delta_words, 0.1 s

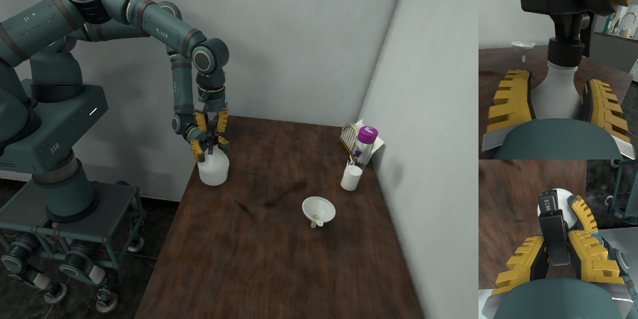R -57 450 689, 0 100 0, -100 0 7, 19. L -57 541 688, 55 -5 -83, -83 0 -56, 58. Camera 642, 2 64 77, 100 -4 0

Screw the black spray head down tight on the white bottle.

R right 1 down 2 cw 27 close 15 L down 8 tipleft 1 close 10
